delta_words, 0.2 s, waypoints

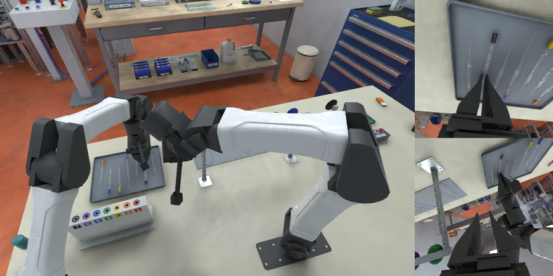R -94 476 392, -30 66 68, -95 -16 -26, 22. L -224 630 480, -2 100 8, -97 0 -23, 6. Camera 647, 0 72 70, 100 0 0

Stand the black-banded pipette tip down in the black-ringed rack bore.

R right 0 L up 6 tipaway 0 close 2
